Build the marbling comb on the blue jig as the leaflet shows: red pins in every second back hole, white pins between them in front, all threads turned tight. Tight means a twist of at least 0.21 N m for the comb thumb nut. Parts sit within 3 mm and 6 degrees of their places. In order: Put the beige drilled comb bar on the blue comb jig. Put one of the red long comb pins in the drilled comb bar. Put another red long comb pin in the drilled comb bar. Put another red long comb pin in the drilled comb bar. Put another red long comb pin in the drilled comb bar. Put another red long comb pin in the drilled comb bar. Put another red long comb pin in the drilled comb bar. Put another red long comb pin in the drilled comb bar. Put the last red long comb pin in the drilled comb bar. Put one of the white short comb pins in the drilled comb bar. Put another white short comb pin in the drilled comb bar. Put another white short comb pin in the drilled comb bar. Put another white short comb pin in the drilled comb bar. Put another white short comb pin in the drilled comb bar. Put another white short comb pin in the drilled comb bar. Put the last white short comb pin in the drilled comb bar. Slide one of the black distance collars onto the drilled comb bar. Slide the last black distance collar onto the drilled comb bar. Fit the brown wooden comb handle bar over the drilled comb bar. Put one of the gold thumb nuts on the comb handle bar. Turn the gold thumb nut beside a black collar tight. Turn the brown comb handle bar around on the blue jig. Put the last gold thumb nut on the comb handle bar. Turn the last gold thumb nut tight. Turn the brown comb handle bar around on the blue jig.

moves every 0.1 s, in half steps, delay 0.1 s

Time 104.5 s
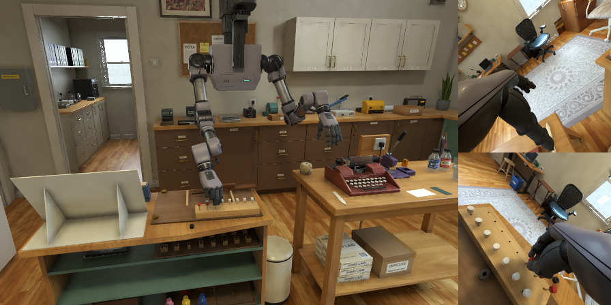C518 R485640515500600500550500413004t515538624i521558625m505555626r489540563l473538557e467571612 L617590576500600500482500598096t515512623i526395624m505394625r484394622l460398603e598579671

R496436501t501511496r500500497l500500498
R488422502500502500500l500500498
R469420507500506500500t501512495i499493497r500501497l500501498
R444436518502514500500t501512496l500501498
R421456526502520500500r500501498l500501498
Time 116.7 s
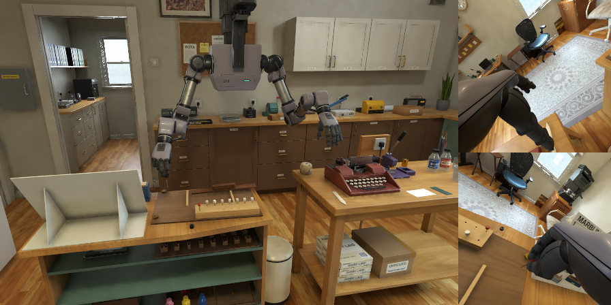C518 R427615533500600500493500400003t515536624i521553625m505555625r488543556l472540551e429579637 L617590576500600500482500598096t515512623i526395624m505394625r484394622l460398603e598578671

R400492541500526500500
R400492541500526500500
R397492540500526500500
R397490540500524500500
R394490542500526500500
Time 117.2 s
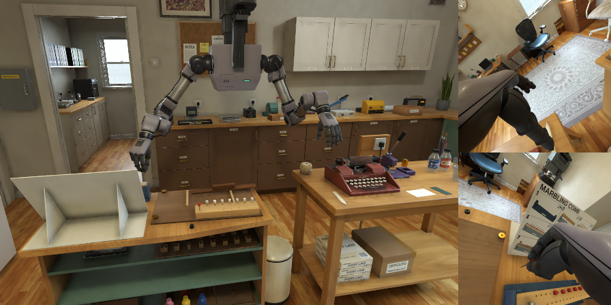C518 R397613545500600500467500405003t515536624i521553625m505555625r488543556l472540551e397563651 L617590576500600500482500598096t515512623i526395624m505394625r484394622l460398603e598578671

R397496540500526500500
R403504539500524500500
R424520531500518500500
R456538518500510500500
R485542507500506500500
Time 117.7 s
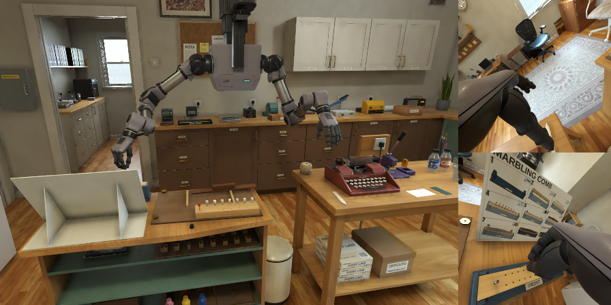C518 R376615554500600500451500413003t515536624i521553625m505555625r488543556l472540551e384548656 L616590576500600500482500598096t515512623i526395624m505394625r484394622l460398603e598578671

R496530503
R498514500500500502500
R500508500
R502506500
R500504500
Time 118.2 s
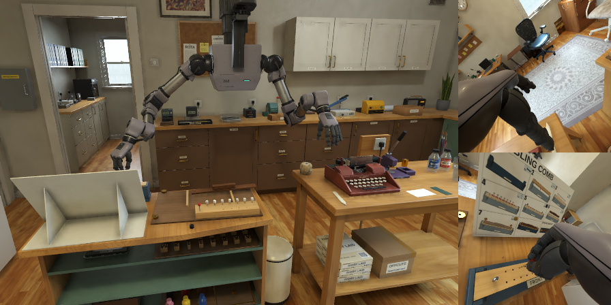C518 R375621554500600500450500413003t515536624i521553625m505555625r488543556l472540551e388554656 L617590576500600500482500598096t515512623i526395624m505394625r484394622l460398603e598579671

hold
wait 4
R500502500
hold
hold
hold
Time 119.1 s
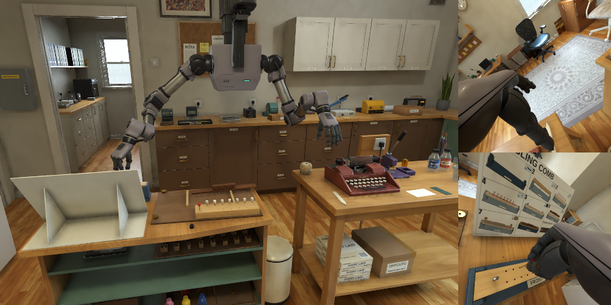C518 R375621554500600500450500413003t515536624i521553625m505555625r488543556l472540551e388554656 L617590576500600500482500598096t515512623i526395624m505394625r484394622l460398603e598579671

hold
R500502500
R500504498
hold
R502502500
R500504502
R500506500
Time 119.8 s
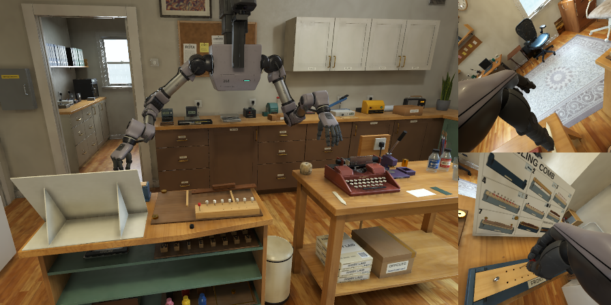C518 R375622554500600500450500413003t515536624i521553625m505555625r488543556l472540551e389555656 L617590576500600500482500598096t515512623i526395624m505394625r484394622l460398603e598579671

R500506500
R500504500
hold
hold
hold
R500516498
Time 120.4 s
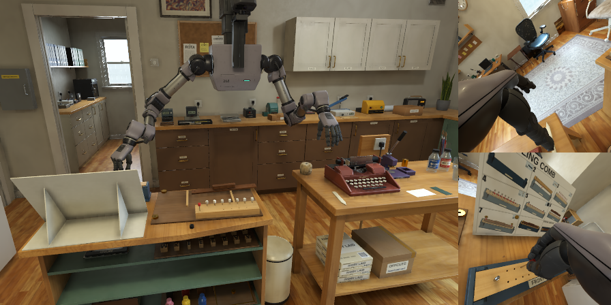C518 R375623554500600500450500413003t515536624i521553625m505555625r488543556l472540551e390556656 L617590576500600500482500598096t515512623i526395624m505394625r484394622l460398603e598579671

R502532498502500502500
R504544497504500501500
R502548498504500501500
R502538498502500502500
R502526498502500502500t501509497i500496499m500495498
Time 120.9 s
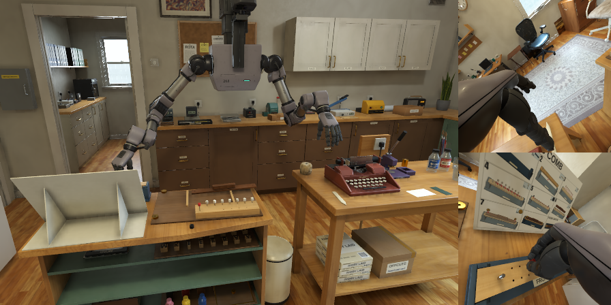C518 R375633553499600502450502413003t515536624i521553625m505555625r488543556l472540551e398564653 L617590576500600500482500598096t515512623i526395624m505394625r484394622l460398603e598579671

R500514498t500503499i500499499m500498499
R500508500t500499500i500500499m500501500
Ri500501500
Rm500501500
Rt500499500i500501500m500501500
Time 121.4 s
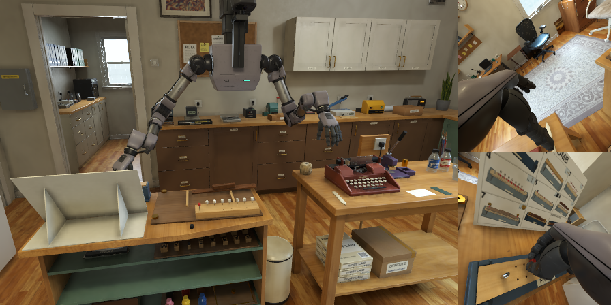C518 R375635553499600503450502413006t515535624i521554625m505557625r488543556l472540551e400566652 L617590576500600500482500598096t515512623i526395624m505394625r484394622l460398603e598579671

Rt500497500i500503500m500503500
R500500500t500496500i500505500m500504500
Rt500499500i500502500m500501500
R502482500t500498500i500503500m500503500
R504454497i500505500m500503500r500498505l500499504
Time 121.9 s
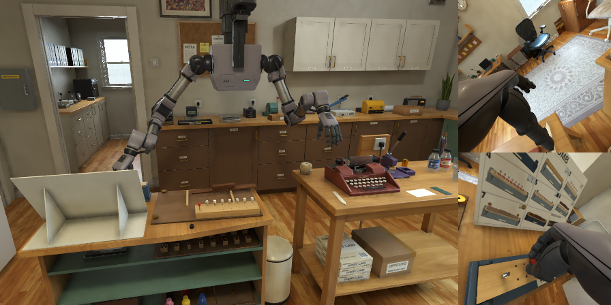C518 R375635553499600503450502413013t515532624i521558625m505560625r488543556l472540551e399565652 L617590576500600500482500598096t515512623i526395624m505394625r484394622l460398603e598579671

R524444488500496500500r500497506l501498505
R556456474500490500500r500498508l501498506
R585474463500486500500r500499506l500499504
R595490460500484498500l500500503
R600498457500484498500r500500502l500500502
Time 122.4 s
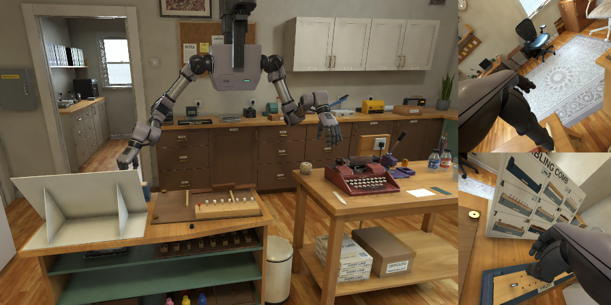C518 R386625549498600503455502410018t515530624i522563625m505563625r489540564l473538557e400566651 L617590576500600500482500598096t515512623i526395624m505394625r484394622l460398603e598579671

R602500454500484498500
R600500455498484500500
R598500457498484500500
R600502457500484498500
R600502455500484498500
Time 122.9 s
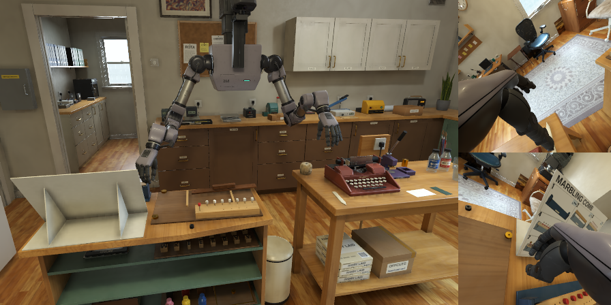C518 R415624536499600502471501404018t515530624i522563625m505563625r489540566l473538559e426578639 L617590576500600500482500598096t515512623i526395624m505394625r484394622l460398603e598579671

R598500455500484498500
R598500457500484498500
R600500457498484500500
R602502456498482500500
R602502456500482498500
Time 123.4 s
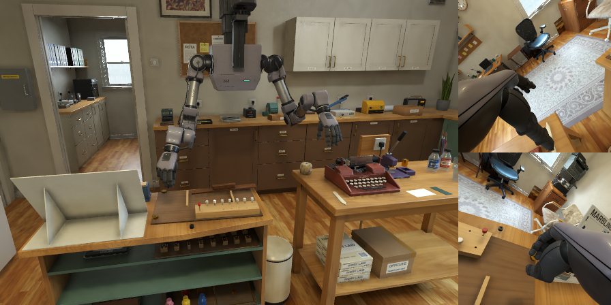C518 R442625524499600501485501401018t515530624i522563625m505563625r489540566l473538559e448579628 L617590576500600500482500598096t515512623i526395624m505394625r484394622l460398603e598579671

R598500457500484498500
R591508460498486498500
R581522464498488498500
R555534477500490500500
R526542487
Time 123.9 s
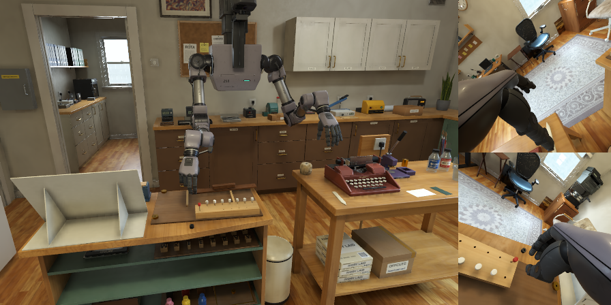C518 R464627514500600500498500400018t515530624i522563625m505563625r489540566l473538559e462575619 L617590576500600500482500598096t515512623i526395624m505394625r484394622l460398603e598579671

R508538497
R500520502
hold
R500502500
hold
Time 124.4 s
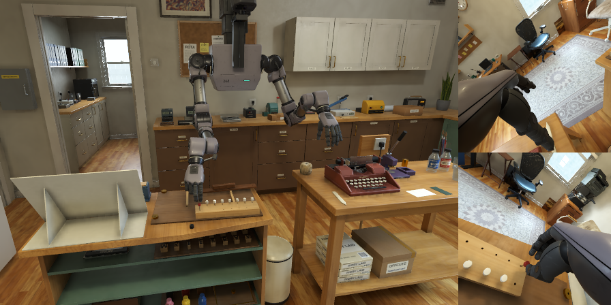C518 R468634513500600501500501400018t515530624i522563625m505563625r489540566l473538559e464574617 L617590576500600500482500598096t515512623i526395624m505394625r484394622l460398603e598579671

hold
hold
R500512500
R500526500t500501500i500499500m500498500
R500530500498500500500t500504500i500495500m500495500
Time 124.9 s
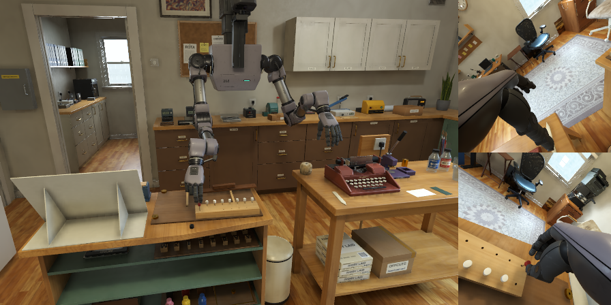C518 R468636513500600501500501400018t515530624i522563625m505563625r489540566l473538559e464574616 L617590576500600500482500598096t515512623i526395624m505394625r484394622l460398603e598579671

R500522500m500495500
R500514500t500504500i500495500m500495500
Rt500504500i500495500m500495500
Ri500495500m500495500
Rt500499500i499494500m500494500
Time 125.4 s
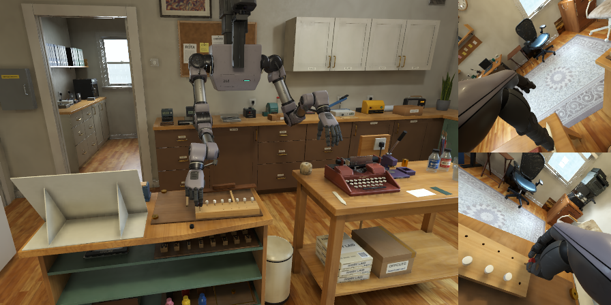C518 R468640512500600500500500400007t515535624i521557626m505556626r489540566l473538559e465573615 L617590576500600500482500598096t515512623i526395624m505394625r484394622l460398603e598579671

Rt500504499i500498499m500498499
Rt501510497i500497498m500498498r500500498l500500498
Rt502515495i500496497m500496496r500500497
Rl500500497
R500486500t501512496i499493498m500494497r500500497
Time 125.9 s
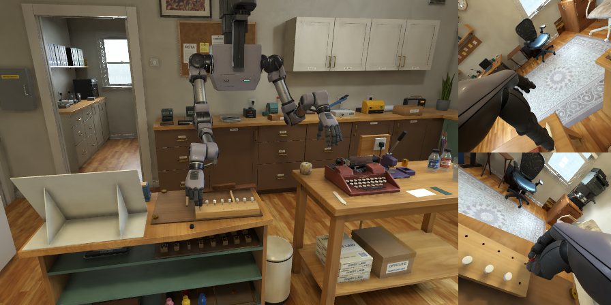C518 R468640513500600500500500400004t515537624i521556625m505555625r489540564l473538557e465573616 L617590576500600500482500598096t515512623i526395624m505394625r484394622l460398603e598579671

R500460500r500500497l500500498
R494436503500498500500l500500498
R481422509500494500500i499492497r500500497l500500498
R457434521502488500500
R429458534502480500500r500501497l500501498
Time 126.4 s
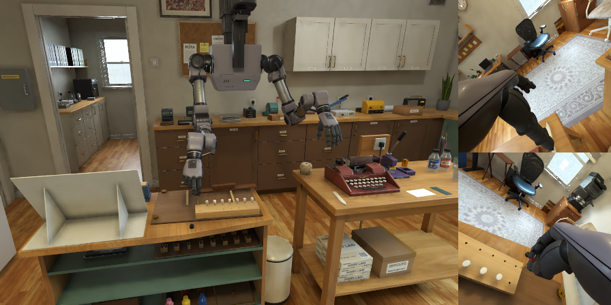C518 R465626514500600499503499400003t515537624i521556626m505555625r489540559l473538554e463575619 L617590576500600500482500598096t515512623i526395624m505394625r484394622l460398603e598578671

R410476546502474500500
R403484551500472500500
R403484549500470498500r500501499l500501499
R403486549502470498500
R405486549502472500500
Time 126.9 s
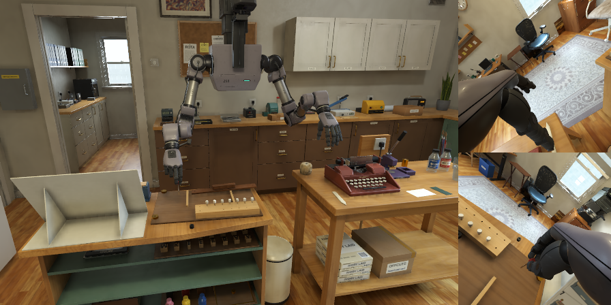C518 R442620526500600499527499404003t515537624i521556625m505555625r488542557l473539552e438578629 L617590576500600500482500598096t515512623i526395624m505394625r484394622l460398603e598578671

R401486551500472500500r500501499l500501499
R401486551500472498500
R401484549500470498500
R402484547502470500500
R401486549502472500500
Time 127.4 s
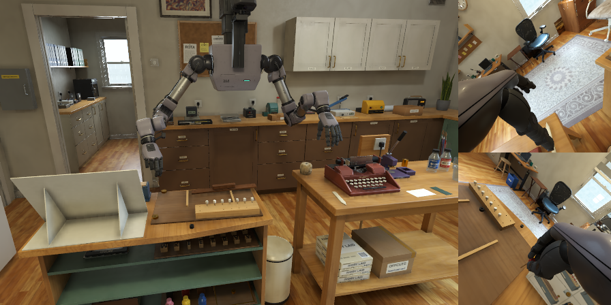C518 R416616539500600499552499414003t515537624i521556625m505555625r488543556l472540551e405567640 L617590576500600500482500598096t515512623i526395624m505394625r484394622l460398603e598578671

R403486549500472498500
R401486549500472498500
R402488547500474498500
R408496544500476500500
R429514534500480500500
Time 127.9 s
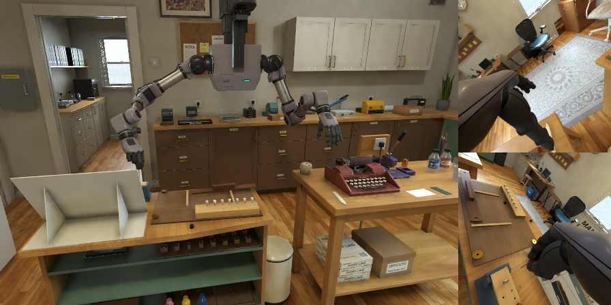C518 R389613553500600499573499432003t515537624i521556625m505555625r488543556l472540551e379538644 L616590576500600500482500598096t515512623i526395624m505394625r484394622l460398603e598578671

R459536519502488500500
R485540509
R498528502
R498514500
R498508500
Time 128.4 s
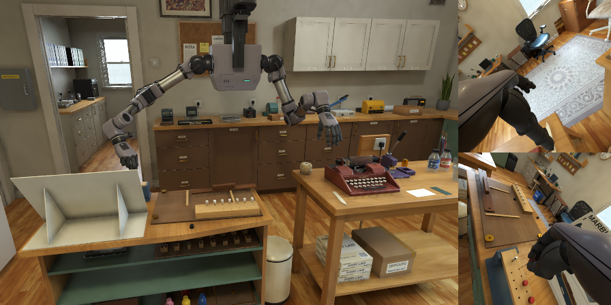C518 R383620556501600500577499436003t515537624i521556625m505555625r488543556l472540551e382543643 L617590576500600500482500598096t515512623i526395624m505394625r484394622l460398603e598579671

R500506500
R500504500
hold
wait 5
R502504498
hold
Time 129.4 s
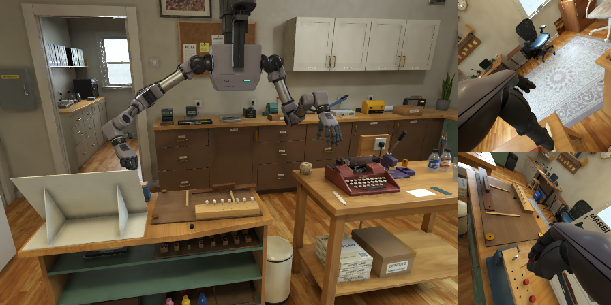C518 R383621556500600500576500436003t515537624i521556625m505555625r488543556l472540551e383544642 L617590576500600500482500598096t515512623i526395624m505394625r484394622l460398603e598579671

R502504500
R500502500
R500504500
hold
R500506500
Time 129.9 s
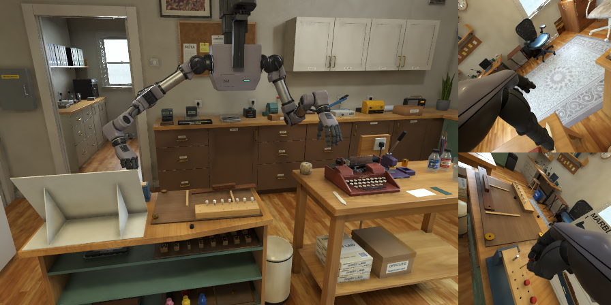C518 R384622556500600500576500436003t515537624i521556625m505555625r488543556l472540551e384545642 L617590576500600500482500598096t515512623i526395624m505394625r484394622l460398603e598579671

R500506500
R500506500
R500502500
hold
hold
